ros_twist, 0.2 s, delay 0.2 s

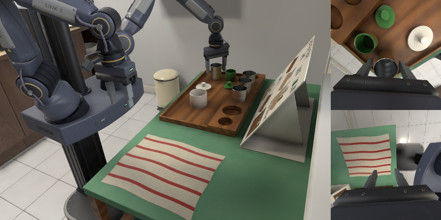R 381 -147 219, 0 0 -100, -100 -8 0, 49. L 375 511 57, 0 0 -100, -65 -76 0, 75. Base. Camera 889 -600 571, -53 68 -51, 82 56 -10

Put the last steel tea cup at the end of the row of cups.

right_twist: {linear: {x: 0.000, y: 0.000, z: 0.000}, angular: {x: 0.00, y: 0.00, z: 0.00}}
right_gripper: {position: 0.049}
left_twist: {linear: {x: 0.000, y: 0.000, z: 0.000}, angular: {x: 0.01, y: -0.03, z: 0.00}}
left_gripper: {position: 0.046}
cmd_vel: {linear: {x: 0.000, y: 0.000}, angular: {z: 0.00}}
